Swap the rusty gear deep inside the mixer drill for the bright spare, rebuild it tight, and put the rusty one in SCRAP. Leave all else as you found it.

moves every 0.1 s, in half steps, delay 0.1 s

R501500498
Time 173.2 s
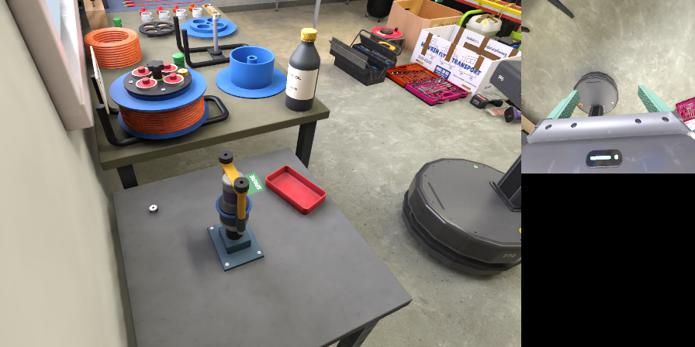C543 R641567541500600500497500600110e712461504

B502500504
B507500513
B514500526
B521501538
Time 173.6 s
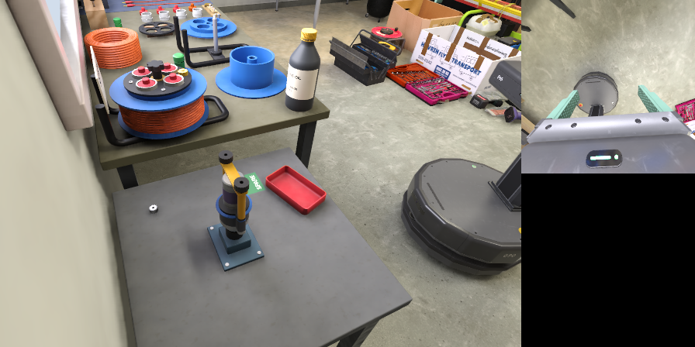C543 R638567538500600500495500600110e710462503

R498500499 B527501549
B532502559
B535502566
B538503571
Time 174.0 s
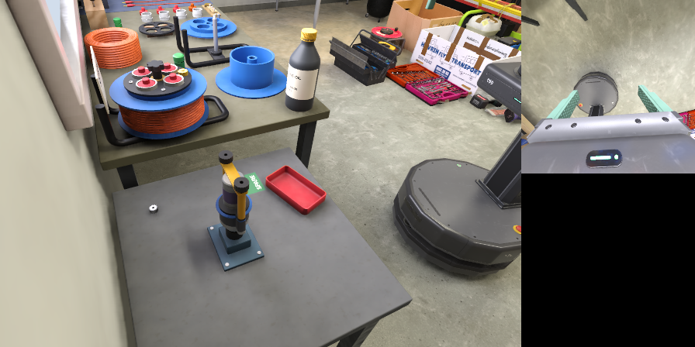C543 R620567517500600500479500598110e699462495

B540503575
B540503576
B539503574
B537502570
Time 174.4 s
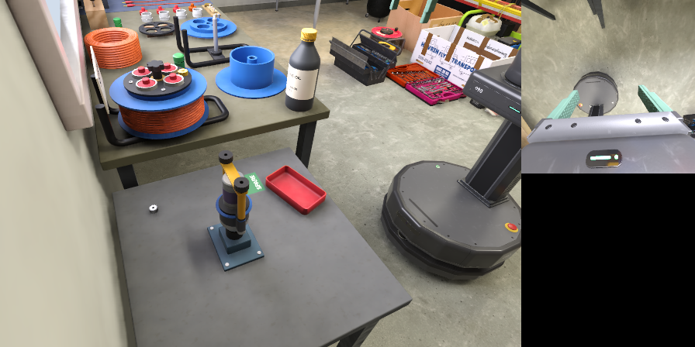C543 R602567482500600500457500590110e683462480

B534502564
B530502556
B525501546
B518500535
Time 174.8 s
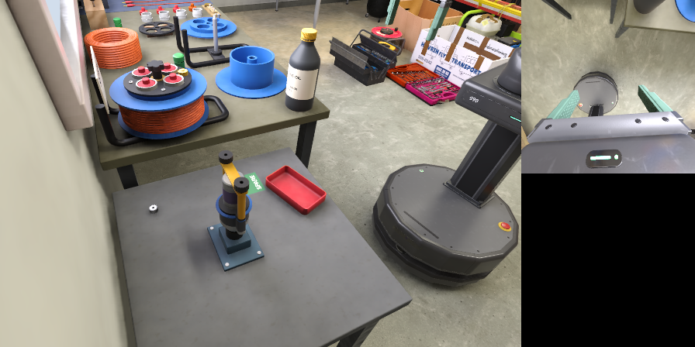C543 R593567452500600500441500581110e673462463

B511500522
B505500510
B505500502
B512500499
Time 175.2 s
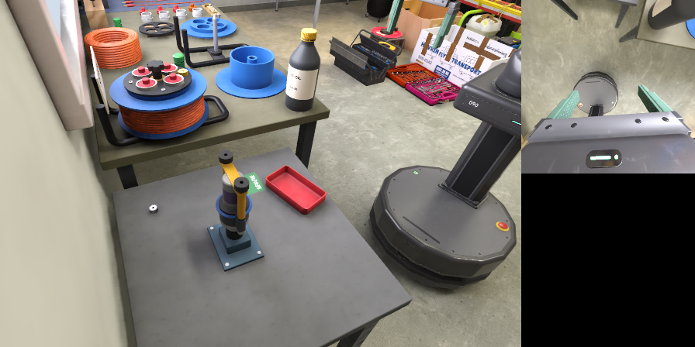C543 R591567442500600500437500577110e670461457

B523500499
B533500500
B541500500
B548500500
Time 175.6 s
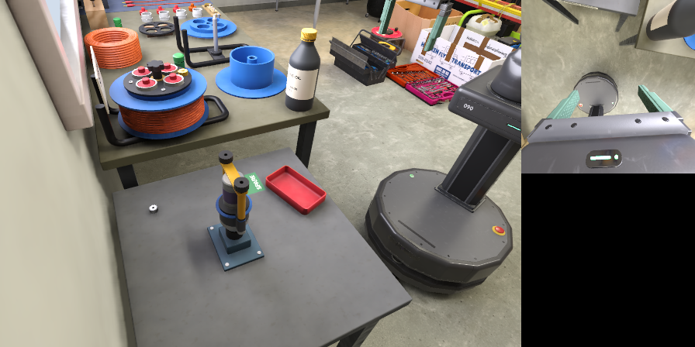C543 R583567436500600500437500577110e663462451

B555500499
B560500499
B564500500
B567500500
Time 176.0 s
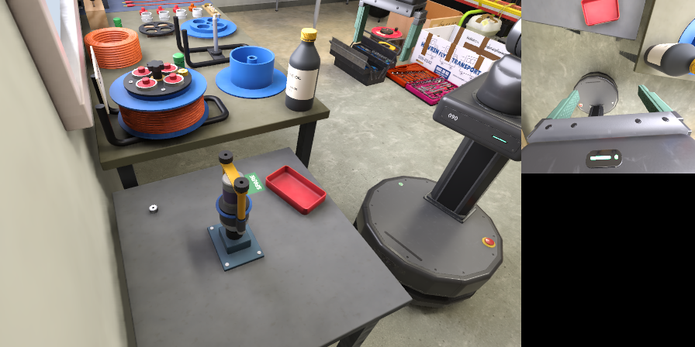C543 R563567420500600500437500578110e645462437

B568500499
B568500499
B566500500
B564500500
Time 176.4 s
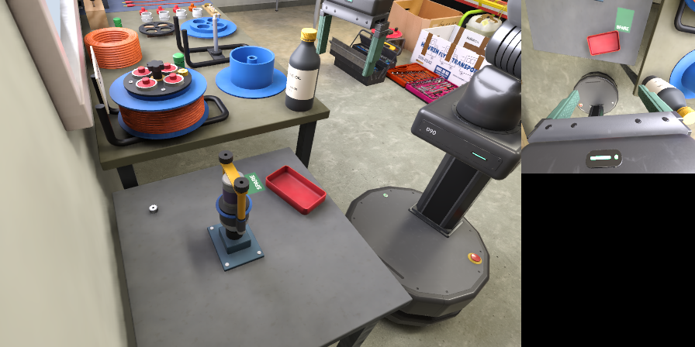C543 R540567402500600500437500578110e621462418

B559500500
B554500499
B547500499
B539500500
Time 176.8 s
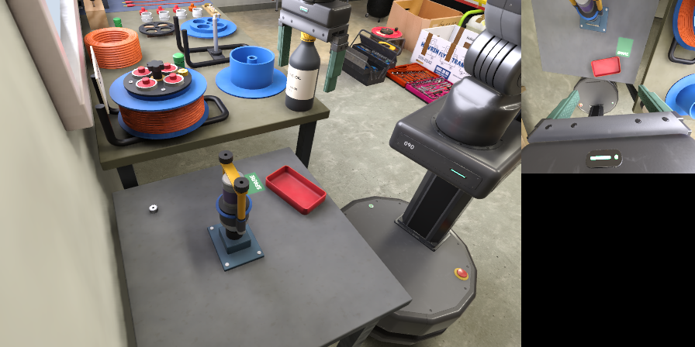C543 R520567386500600500437500578110e601461402

B530500500
B521500500
B512500500
hold
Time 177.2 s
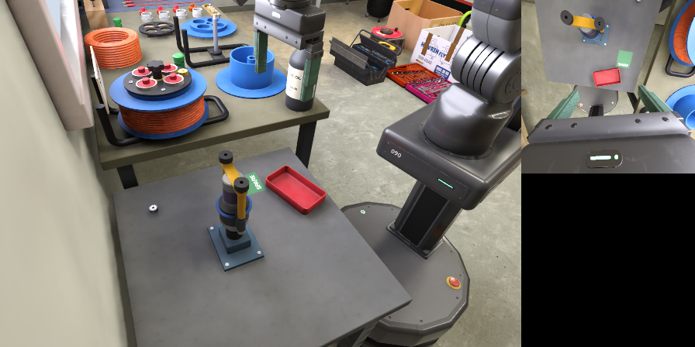C543 R511567378500600500437500578110e590461393

hold
hold
hold
hold
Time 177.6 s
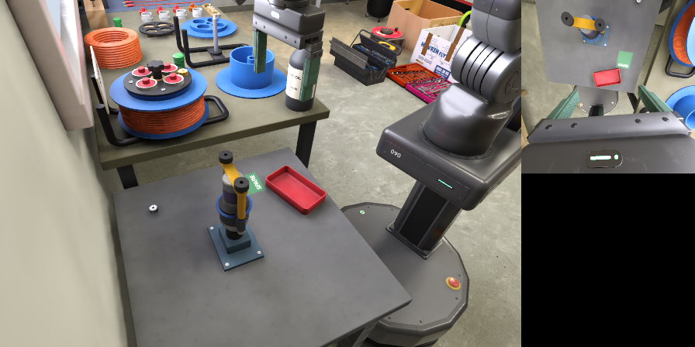C543 R511567378500600500437500578110e589461392

hold
hold
R494500491500512500460
R487500478500530500460
R475502457500556500460
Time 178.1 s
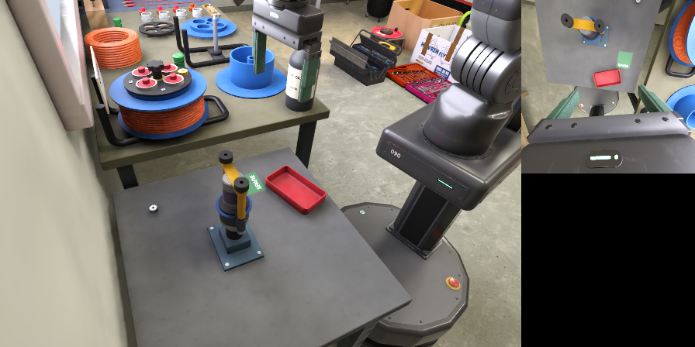C543 R510567378500600500440500580110e589462392

R462502437500578500500
R453504426500594500460
R449506420499602502468
R451504424499600502500
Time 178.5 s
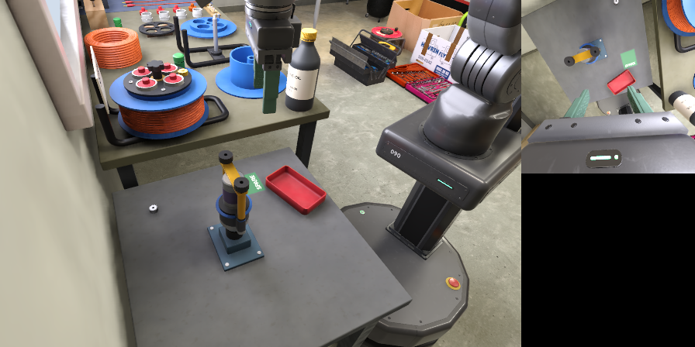C543 R502568365501600500490500600070e581465385

R457504434499590502500
R471502451499566502500
R484500471500540500500
R494498488500520500500
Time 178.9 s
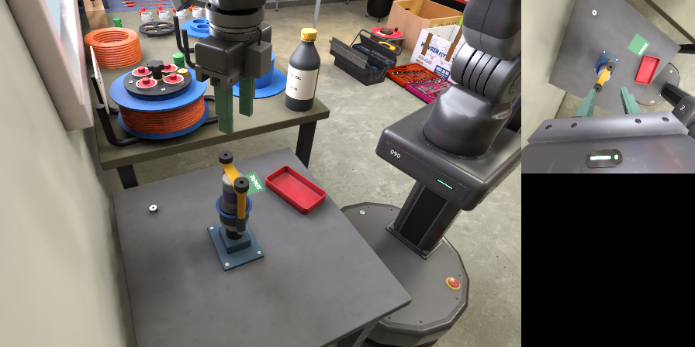C543 R493569351500600500552500585038e572471377

hold
R502498501
hold
hold
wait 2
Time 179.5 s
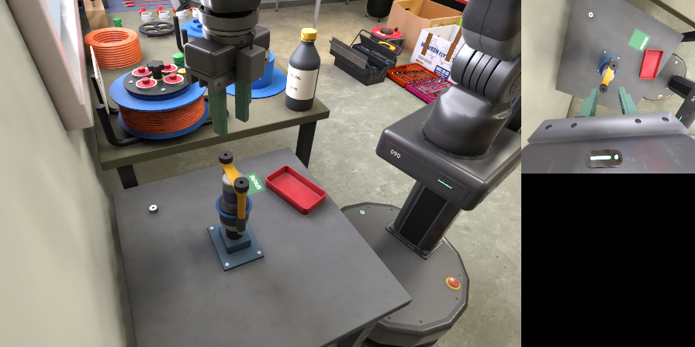C543 R492569349500600500560500580038e571472376

R504496501
hold
R503498502
hold
hold
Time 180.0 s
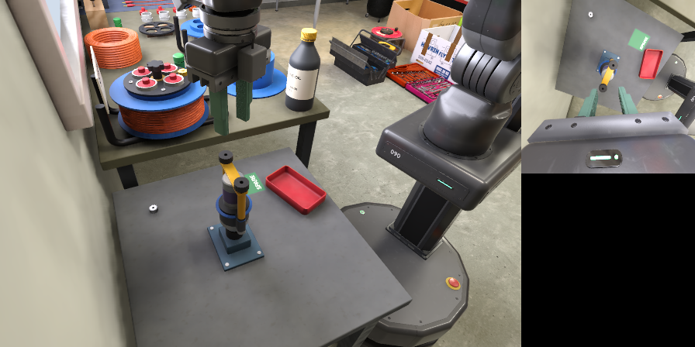C543 R492569349500600500560500580038e572472376

R502502497499516502500
R505508494499534502500
R507516490500560500500
R509524487500582500500
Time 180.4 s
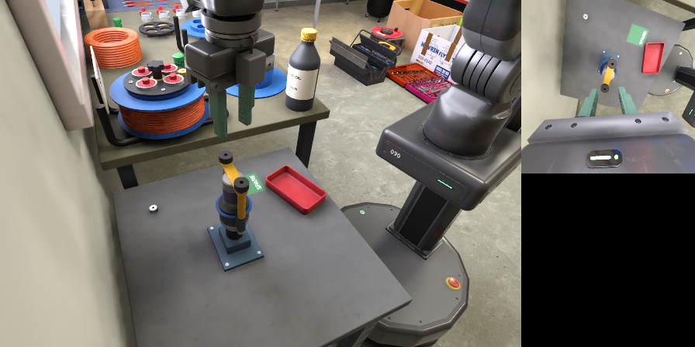C543 R492571348500600500573500568038e572472376

R509526484500590500500
R509526484500594500500
R509526484500596500500
R511526486499596502500
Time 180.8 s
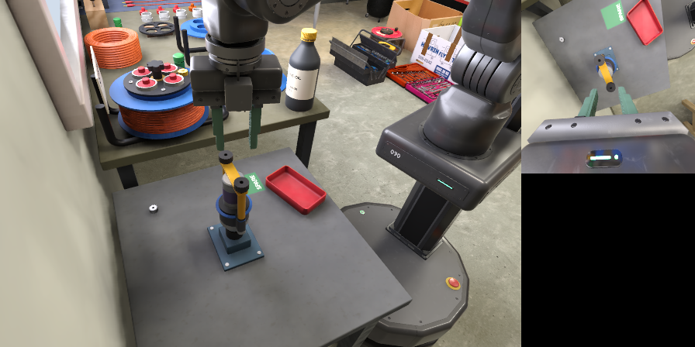C543 R494577345500600500600500506038e570473374

R511526486499594502500
R509524487500588500500
R507518488500568500500
R506512492500546500500
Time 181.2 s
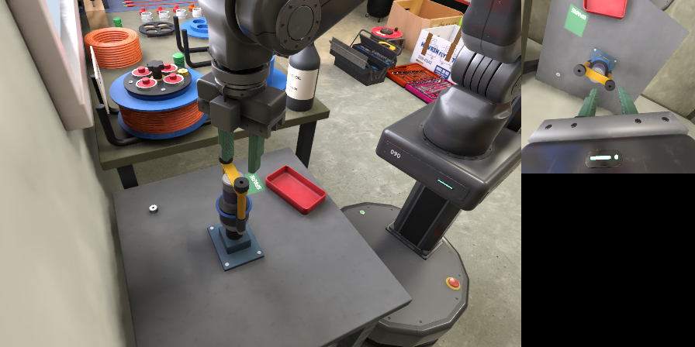C543 R495582341500600500582500442038e569475371

R504504498499524502500
hold
R502498501
hold
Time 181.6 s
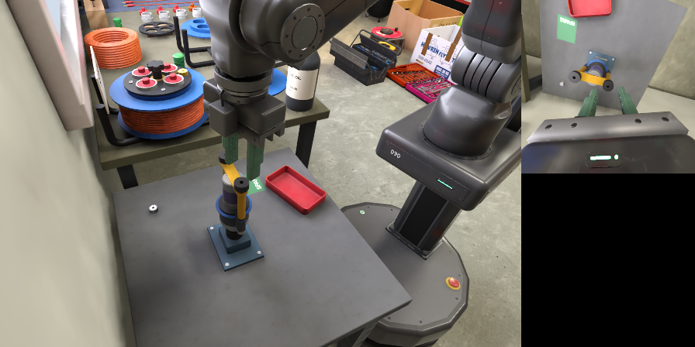C543 R496583341499600500572500430038e569475370

R502500501
R502508501
R500520500
R500534500
R502542501
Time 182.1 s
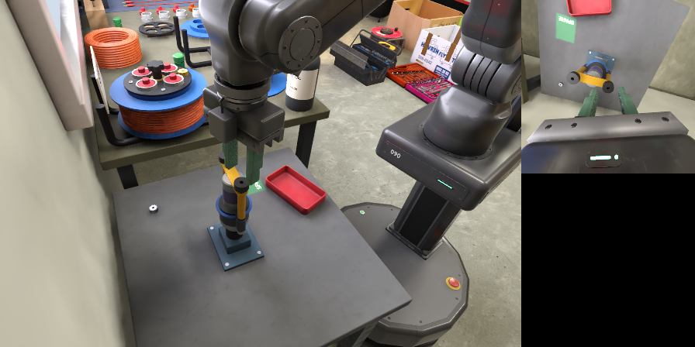C543 R496587341500600500572500431038e568476370

R502534501
R500520500500500500500
R502510501
hold
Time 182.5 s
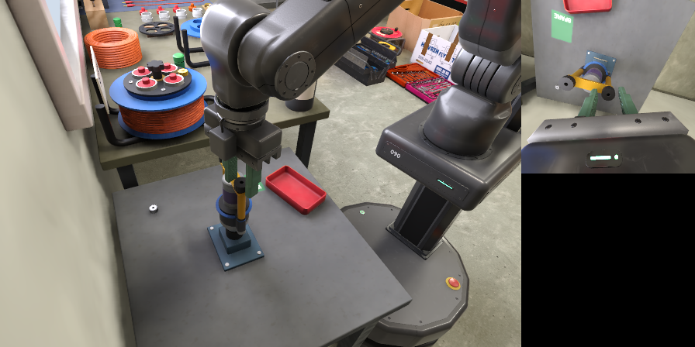C543 R496593341500600500572500431038e565479368

hold
hold
R503498500500500500462
hold
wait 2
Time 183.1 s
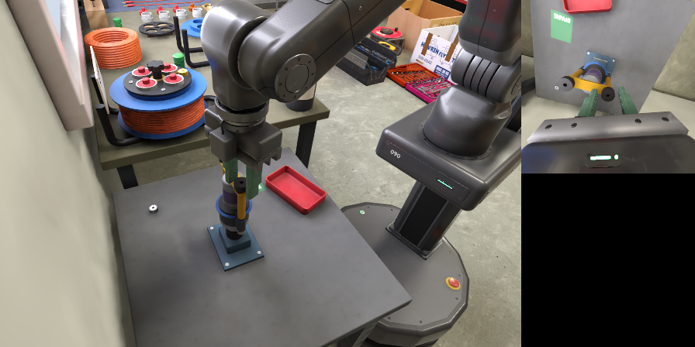C543 R496594341500600500572500431038e565479367

R502498501
hold
R502498501500474500500
R502498501500430500500
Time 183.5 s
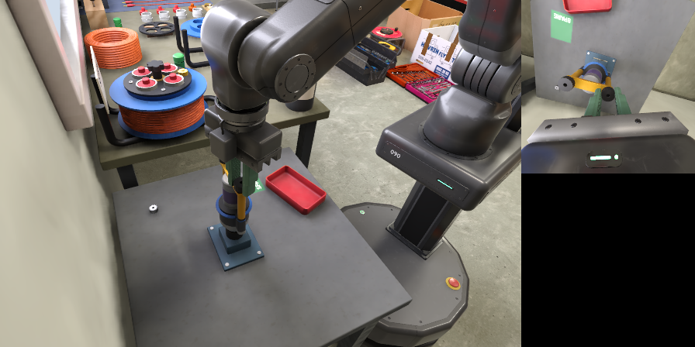C543 R496594341500600500574500432023e565479367

R502498501500400500500
R502498501500392500500
R502498501500390500500
R502498501500390500500
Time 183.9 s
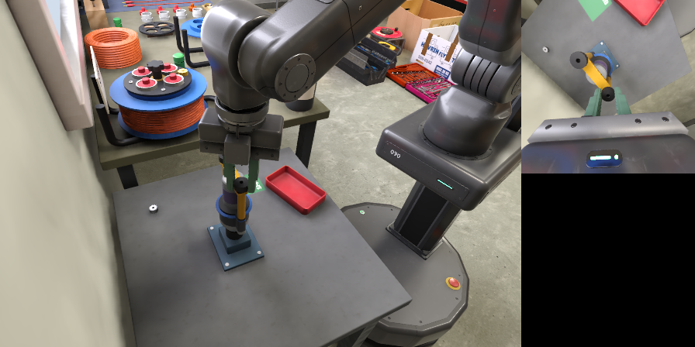C543 R496594341500600500600500499023e565479367

R502498501500390500500
R502498501500388500500
R502498501500388500500
R502498501500390500500
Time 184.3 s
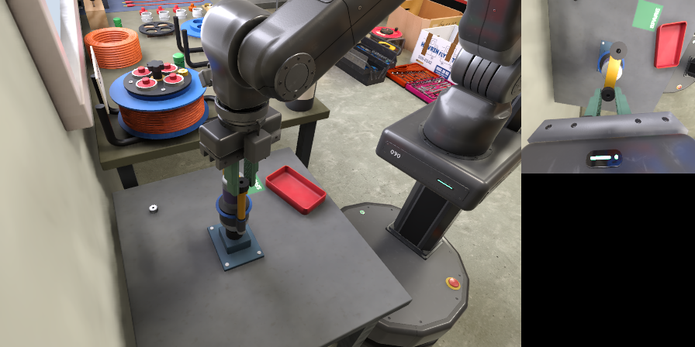C543 R496594341500600500567500574023e565479368

R502498501500390500500
R502498501500390500500
R502498501500388500500
R502498501500388500500
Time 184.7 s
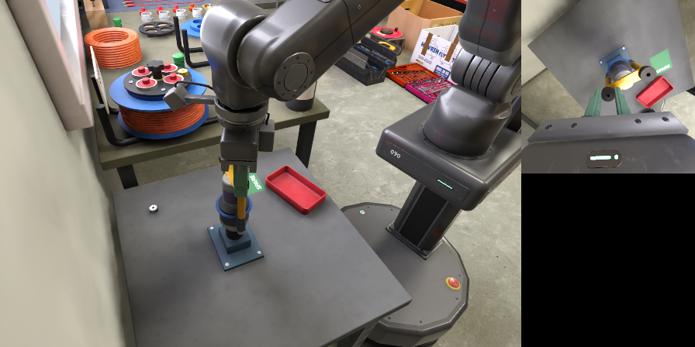C543 R496594341500600500491500600023e565479368

R502498501500390500500
R502498501500390500500
R502498501500390500500
R502498501500390500500
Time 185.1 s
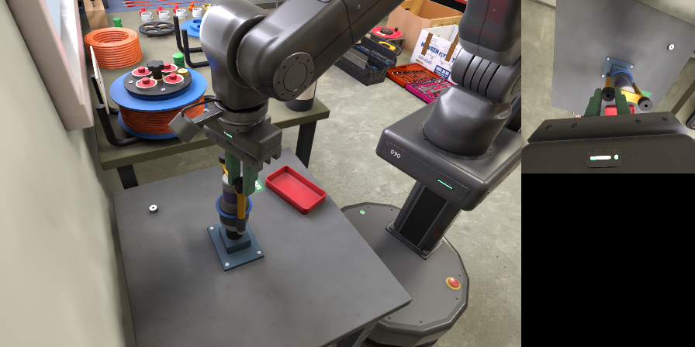C543 R496593341500600500420500560023e565479368

R502498501500388500500
R502498501500388500500
R502498501500390500500
R502498501500390500500
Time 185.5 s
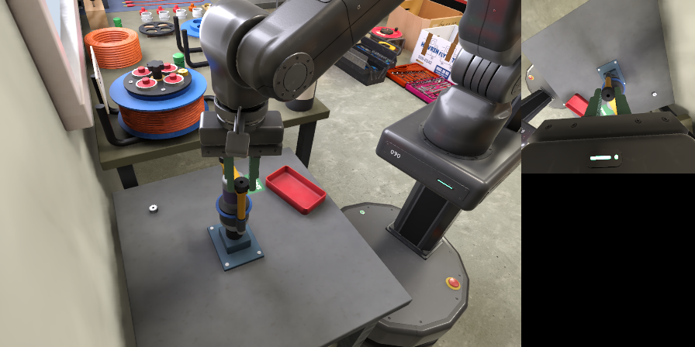C543 R496593341500600500402500480023e565479367

R502498501500388500500
R502498501499388502500
R502498501500390500500
R502498501500390500500
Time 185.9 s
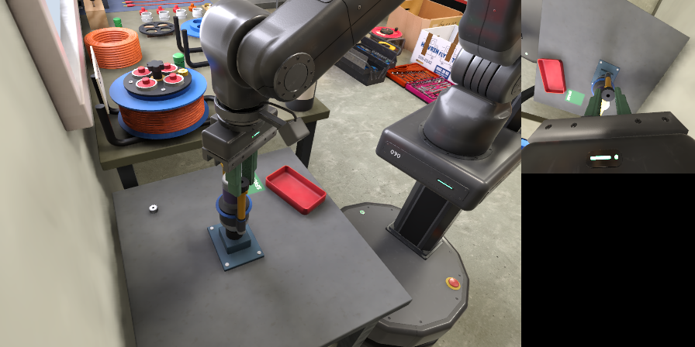C543 R496593341500600500449500414023e565479367

R502498501500390500500
R502498501500390500500
R502498501500414500500
R502498501500458500500
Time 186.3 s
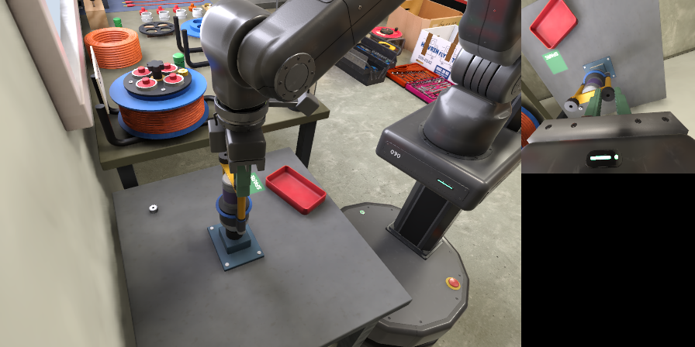C543 R496593341500600500527500404023e565479367

hold
hold
R502498501500500500513
hold
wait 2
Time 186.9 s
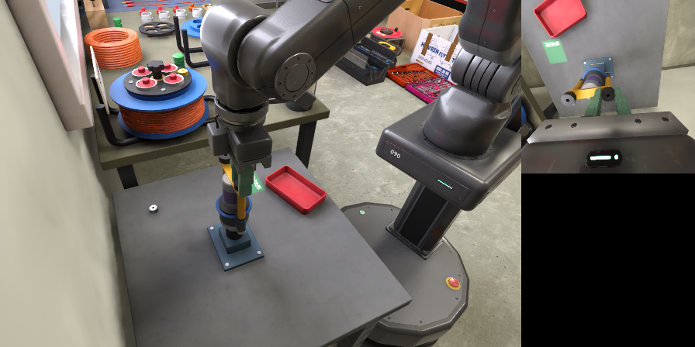C543 R496593341500600500537500407023e565479367

hold
hold
R503498500500508500500
R503498500500546500500
R502498501500588500500
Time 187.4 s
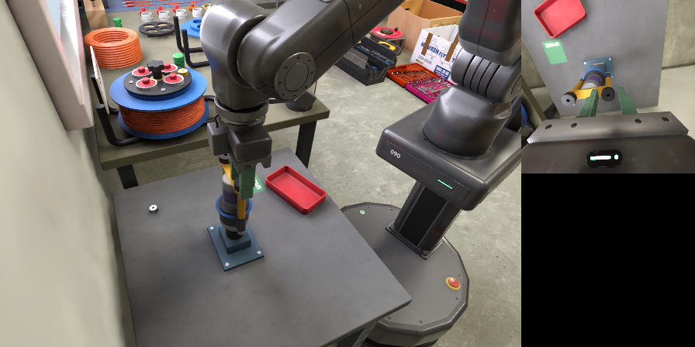C543 R496593341500600500535500406036e565479367

R502498501499608502500
R502500501499610502500
R502498501500610500500
R502500501500610500500
